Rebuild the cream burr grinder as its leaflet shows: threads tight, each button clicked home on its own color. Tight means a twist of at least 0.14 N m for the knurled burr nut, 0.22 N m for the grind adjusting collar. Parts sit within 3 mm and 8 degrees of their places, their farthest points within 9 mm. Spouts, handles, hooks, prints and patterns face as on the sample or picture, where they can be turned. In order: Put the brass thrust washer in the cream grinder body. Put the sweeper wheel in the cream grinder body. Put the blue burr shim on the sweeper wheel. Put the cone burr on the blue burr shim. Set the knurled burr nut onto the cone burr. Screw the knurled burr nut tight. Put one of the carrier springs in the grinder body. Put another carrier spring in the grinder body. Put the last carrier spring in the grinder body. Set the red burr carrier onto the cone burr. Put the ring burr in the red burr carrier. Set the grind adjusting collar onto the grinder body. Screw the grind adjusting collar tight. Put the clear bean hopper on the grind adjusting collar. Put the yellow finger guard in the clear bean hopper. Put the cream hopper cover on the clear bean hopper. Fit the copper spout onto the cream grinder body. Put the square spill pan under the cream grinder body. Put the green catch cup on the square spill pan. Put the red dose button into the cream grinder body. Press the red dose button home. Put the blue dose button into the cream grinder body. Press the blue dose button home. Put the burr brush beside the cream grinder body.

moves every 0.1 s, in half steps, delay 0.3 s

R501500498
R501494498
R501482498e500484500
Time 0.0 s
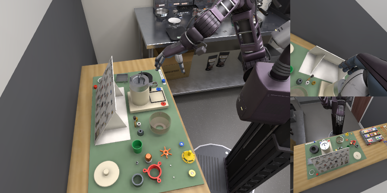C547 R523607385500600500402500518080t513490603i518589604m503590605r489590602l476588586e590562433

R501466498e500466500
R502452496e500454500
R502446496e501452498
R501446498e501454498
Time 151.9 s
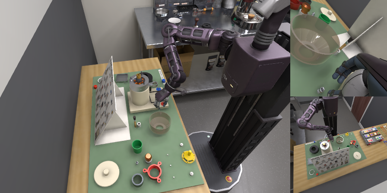C547 R520696413500600500410500457021t513522605i520556606m505556606r492534555l482533550e533621483

hold
R499518497
R498540495
R498554495
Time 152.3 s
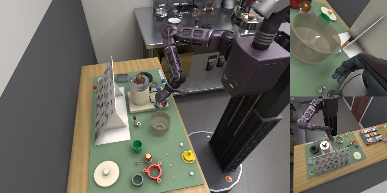C547 R520696413500600500410500457021t513522605i520556606m505556606r492534555l482533550e533621483

R500552496
R501542498e499524491
R503530499
R503516499
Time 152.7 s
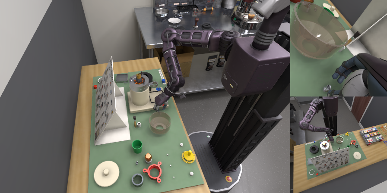C547 R520707412500600500410500457021t513522605i520556606m505556606r492534555l482533550e533628481

hold
hold
hold
Rt500507500i500493500m500494500
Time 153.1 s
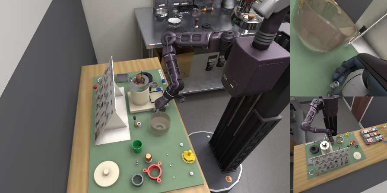C547 R520710412500600500410500457021t513522605i520556606m505556606r492534555l482533550e533630479

hold
Rt500507499i500493499m500494499
Rt500506499i500493499m500494499
Rt500505500i500494500m500494500
Rt500501500i499499500m500499500
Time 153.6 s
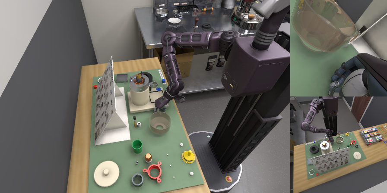C547 R520710412500600500410500457009t513529605i520549606m505551606r492534555l482533550e533630479

Rt500505498i499499499m500499499r500500499l500500499
Rr500500498l500500498
Rt501508498i499495499m500496499r500500497
Rl501500498
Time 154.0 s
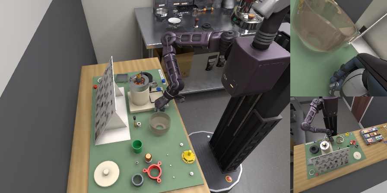C547 R520710412500600500410500457006t512530605i520548606m505549606r492534555l482533549e533630479

hold
Rm500496498r500501498l500501499
hold
R501498498
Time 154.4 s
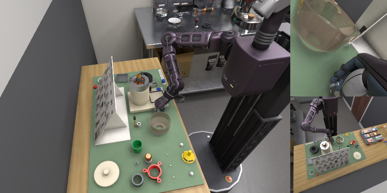C547 R520710412500600500410500457005t512530605i520547606m505548606r492534552l483533547e533630480

R501484498
R500468500
R498448510500502500500
R497430523500504500500
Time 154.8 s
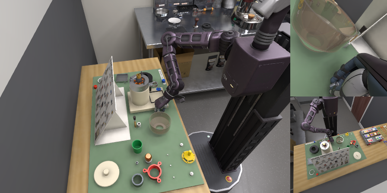C547 R520708412500600500410500457005t513530605i520547606m506548606r492535551l482534547e533630480

R494412539500506500500
R491402551500508500500e543446568
R488398558500510500500e551442574
R487396560500512500500
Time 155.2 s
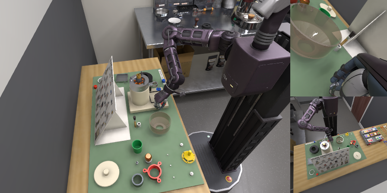C547 R519696417500600500409500459005t513530605i520547606m506548606r492535551l482534547e536621487

R487396560500512500500
R487400562501512498500
R481400564501512498500
R476402561500512500500
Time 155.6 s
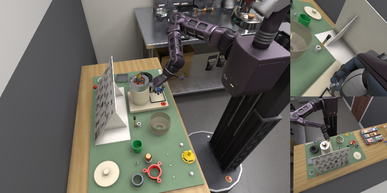C547 R516675429499600500406499467005t513530605i520547606m506548606r492535551l482534547e547610501

R465408557502512501500
R452416551503512499500
R440436539501510498500e510480502
R433458526500508500500e491480490
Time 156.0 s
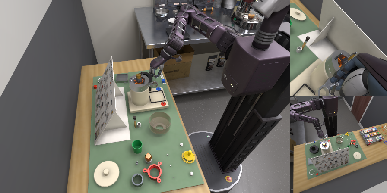C547 R510653443500600500403500475005t513530605i520547606m506548606r492535551l482534547e560605510

R431482510e477480482
R435500500502504501500
R454516496t502507498l500500499
R478524495
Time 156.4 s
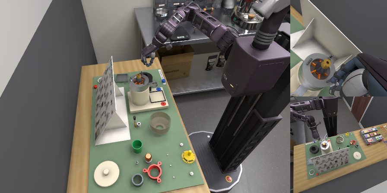C547 R498646448500600500402500480005t513530605i520547606m506548606r492535551l482534547e559601509

R494520498499502502500
R501510498
hold
hold
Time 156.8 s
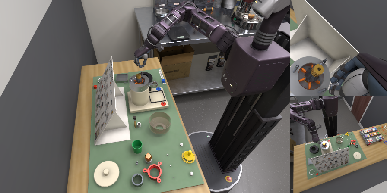C547 R492650448500600500402500481005t513530605i520547606m506548606r492535551l482534546e556600506

R501500498
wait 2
R503502499
R503506497
R503510497
R502512496
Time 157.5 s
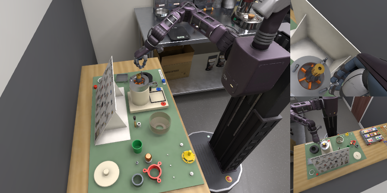C547 R492650448500600500402500482005t513530605i520547606m506548606r492535551l482534546e556601506

R501512498
R501512498
R503512499
R503512499
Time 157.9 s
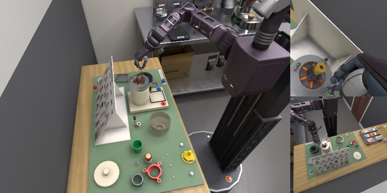C547 R492652448500600500402500482005t513530605i520547606m506548606r492535551l482534546e555601506

R501510498
R501510498
R501512498
R503512499
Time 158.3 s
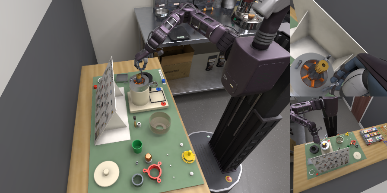C547 R492655448500600500402500482005t513530605i520547606m506548606r492535551l482534546e555602506

R503512499
R501512498
R501512498
R501510498
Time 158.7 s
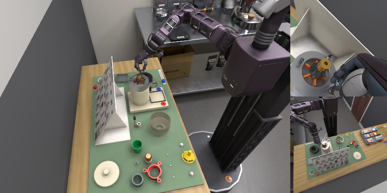C547 R492657448500600500402500482005t513530605i520547606m506548606r492535551l482534546e555603506

R501512498
R501512498
R501512498
R501510498
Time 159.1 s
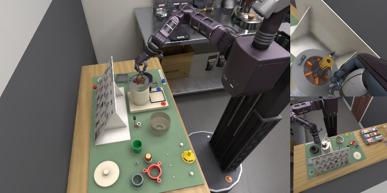C547 R492660448500600500402500482005t513530605i520547606m506548606r492535551l482534546e554604506

R503510499
hold
hold
hold
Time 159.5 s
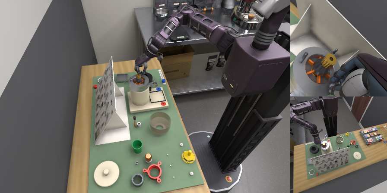C547 R492662448500600500402500482005t513530605i520547606m506548605r492535551l482534546e554605506

Rt500504499i500497499m500498500
R501500498t500501500i500499500m500499500
Rt500498500i500502500m500502500
Rt500496500i500504500m500504500
Rt500493499i499510499m500508499r500500501l500500501
Rr500500502
Rt500497499i499505499m500503499r500499503l500500502
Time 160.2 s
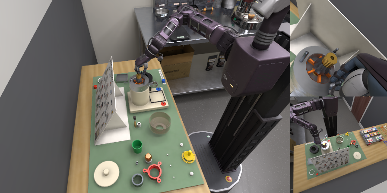C547 R492663448500600500402500482009t513528605i520549606m506550606r492535551l482534546e554605506

Rt499500500i500501500
Ri500499500m500499500r500499503l501499503
hold
R503496499i500499500l500500501
Rl500500501
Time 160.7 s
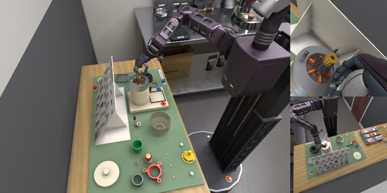C547 R492663448500600500402500482020t513523605i520556606m506555605r492534555l482533549e554605506

R503492499
R503482497
R503468497
R503458499
R501462498e504482500
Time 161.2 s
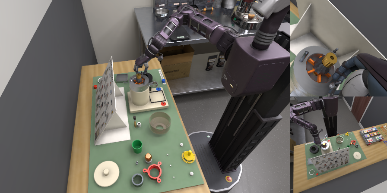C547 R492662448500600500402500482019t512523605i520555606m506555605r492533556l482533550e554605506

R501476498
hold
hold
R505484478t500499500i500501500m500502501
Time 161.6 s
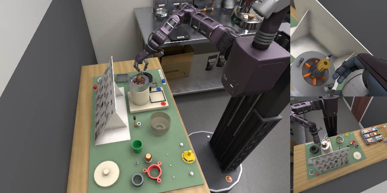C547 R492654448500600500402500482019t512523605i520555606m506555605r492533556l482533550e555602506

R507468457500502500500
R508454431502504501500
R505452417502506501500
R498462408500506500500
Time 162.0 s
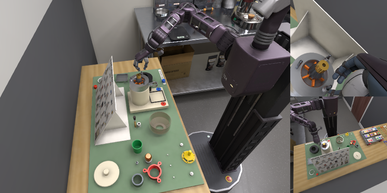C547 R493652446500600499402500482020t512523605i520556606m506556605r492533556l482533550e553600505

R492476407500506500500e447460425
R481500412500508500500
R474520417500508500500
R466544422500508500500
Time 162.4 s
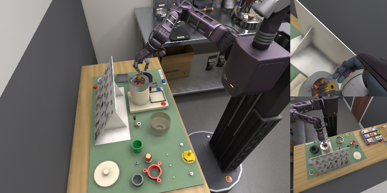C547 R493644429500600500401500486021t512522605i520556606m506557606r492533556l482533550e543592492

R460558426499506502500
R463564434499506502500
R470562448
R482554466499504502500e479528458
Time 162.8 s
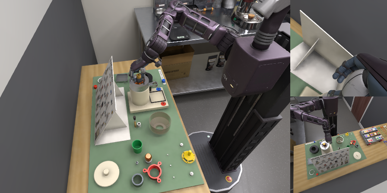C547 R487650413500600501400500491021t512522605i520556606m506557606r492533556l482533550e532593476

R491542481e488518473
R497524492e495508487
R502508496500500500500e498508499
R503500499e499506502
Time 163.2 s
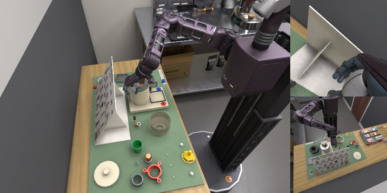C547 R481662404500600500400500494021t512522605i520556606m506557606r492533556l482533550e527599466

Re500500500
hold
hold
hold
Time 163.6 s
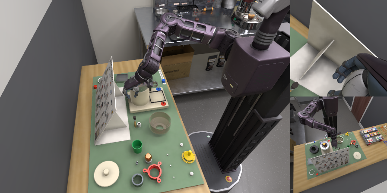C547 R480664404500600500400500495021t512522605i520556606m506557606r492533556l482533550e527600466

B499503500
B497513500
B495528500
B492542500
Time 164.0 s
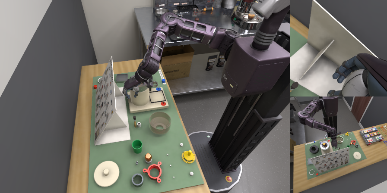C547 R480664403500600500400500495021t512522605i520556606m506557606r492533556l482533550e527600465

B490552500
B488559501
B488561501
B488560500
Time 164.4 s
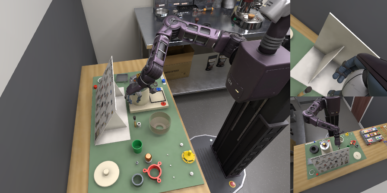C547 R486664388500600500400500494021t512522605i520556606m506557606r492533556l482533550e533599450

B490554500
B491545500
B494533500
B496518500
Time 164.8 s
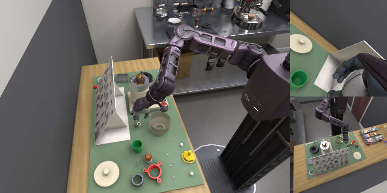C547 R496664365500600501400500494021t512522605i520556606m506557606r492533556l482533550e542600427

hold
hold
hold
hold
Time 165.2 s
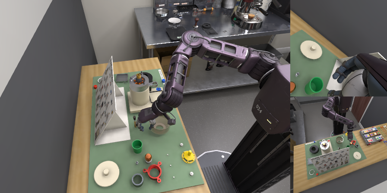C547 R499664355500600501400500494021t512522605i520556606m506557606r492533556l482533550e546600418

hold
R496516479500502500500
R484536465500504500500
R475556446500508500500
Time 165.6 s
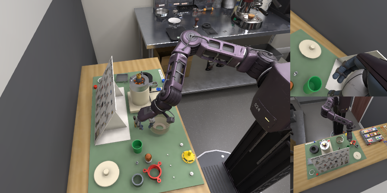C547 R499664357500600500400500494021t512522605i520556606m506557606r492533556l482533550e545600419

R471566435500510500500
R470572428499512502500
R470576428499512502500e493558404
R476576440499510502500
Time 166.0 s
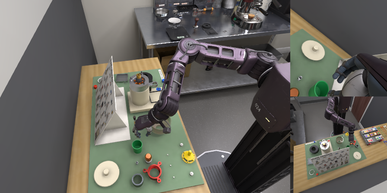C547 R494674347501600500400501499021t512522605i520556606m506557606r492533556l482533550e542607407

R483572458501508503500
R492562477501506503500
R498546490
R501526498
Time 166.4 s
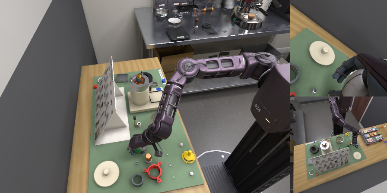C547 R488691335500600501400500507021t512522605i520556606m506557606r492533556l482533550e541619390

R502514501
hold
hold
hold
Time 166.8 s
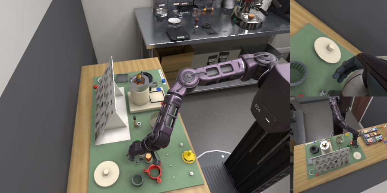C547 R488696335500600501400500508021t512522605i520556606m506557606r492533556l482533550e542624387

hold
hold
R502498501
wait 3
R501518503
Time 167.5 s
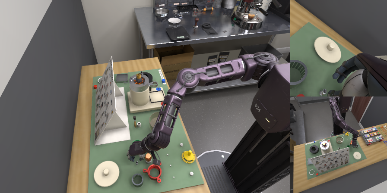C547 R488696335500600501400500508021t512522605i520556606m506557606r492533556l482533550e542624387

R501540507
R501554507498500499500
R502554501e509530484
R503544499e509526484
R503530499
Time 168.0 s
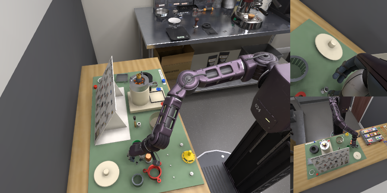C547 R488703336500600500400500508021t512522605i520556606m506557606r492533556l482533550e543629387

R503516499
hold
hold
hold
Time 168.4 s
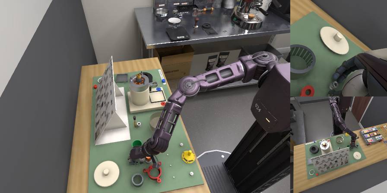C547 R488710336500600500400500508021t512522605i520556606m506557606r492533556l482533550e545633384

Rt500506500i500494500m500494500
hold
Ri500494500m500494500
Rt500505500i500494500m499493500
Rt500505500i500494500m500494500
Rt500503500i500493500
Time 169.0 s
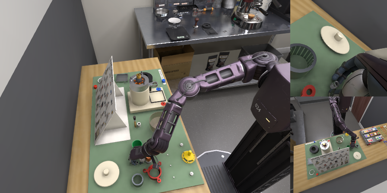C547 R488710336500600500400500508010t512528605i520550606m506551606r492533556l482533550e545633384

Rt500504499i500498499m500497498
Rt501506497i499498498m499496497r500500498l500500498
Rm499497498
Rt501506498r500500497
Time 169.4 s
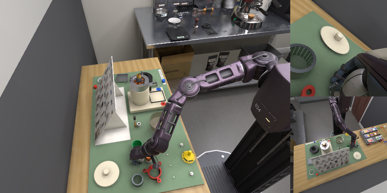C547 R488710336500600500400500508006t512528605i520546607m506548607r492533556l482533550e545633384

Rt500505499l500500498
hold
Rr499501499l500501498
R503496499
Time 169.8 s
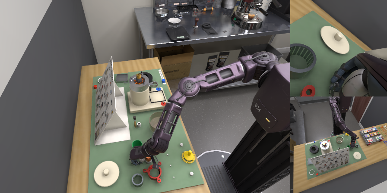C547 R488710336500600500400500508005t513529604i520547605m505547606r492533553l482533548e545633384

R501486498
R502476494
R506470481502496501500
R513468471502492501500
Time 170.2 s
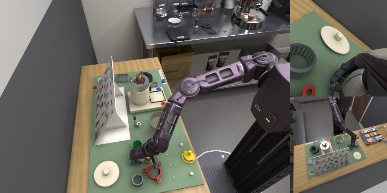C547 R488709336500600500400500508005t513529605i520547605m505547606r491534552l482534546e544633385

R515460476500490500500
R514448497500490500500
R513438530500486500500e484446558
R512430557500480500500e484434582
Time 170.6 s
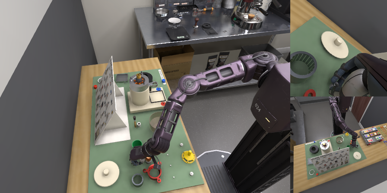C547 R489704332500600500400500504005t513529605i520547605m505547606r491534552l482534546e543628384

R512430579500476500500
R511428592501472498500t499505498r500500499
R510432600501468498500
R508434603501466498500e527448620
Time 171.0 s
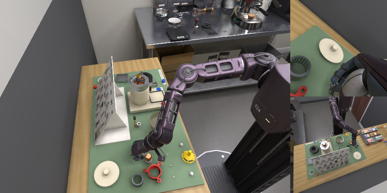C547 R491691339499600500400499493005t513529605i520547605m505547606r491534552l482534546e541616400

R508438603501466498500e538446614
R505438605500466500500
R506440603500464500500
R505442605501464498500
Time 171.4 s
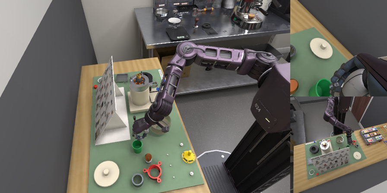C547 R493678359500600500404500471005t512529604i520547605m505547606r491534551l482534546e546606424

R505442605501464498500
R506442607501466498500
R506442607500466500500
R507444605500466500500
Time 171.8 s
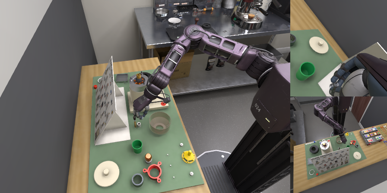C547 R494666380500600500414500449005t512529604i520547605m505547606r491534551l482534546e557601443

R507446605503468499500e544510545
R506450603503470499500e536506533
R506454598501474498500e526502522
R505462591500478500500
